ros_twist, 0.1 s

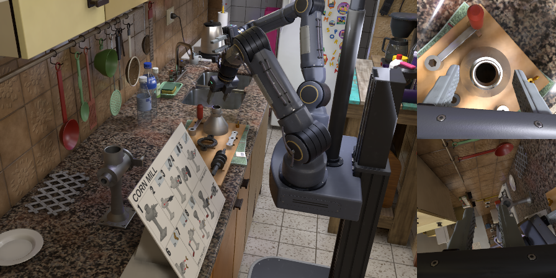R 481 -300 345, 55 82 -16, -20 -5 -98, 28. L 440 -201 153, 30 -30 -91, -72 -69 -1, 65. Base. Camera 68 1459 853, 21 -86 -46, -97 -25 3

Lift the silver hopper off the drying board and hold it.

right_twist: {linear: {x: 0.000, y: 0.000, z: 0.000}, angular: {x: 0.00, y: 0.00, z: 0.00}}
right_gripper: {position: 0.028}
left_twist: {linear: {x: 0.004, y: 0.004, z: -0.092}, angular: {x: 0.00, y: 0.00, z: 0.00}}
left_gripper: {position: 0.065}
cmd_vel: {linear: {x: 0.000, y: 0.000}, angular: {z: 0.00}}
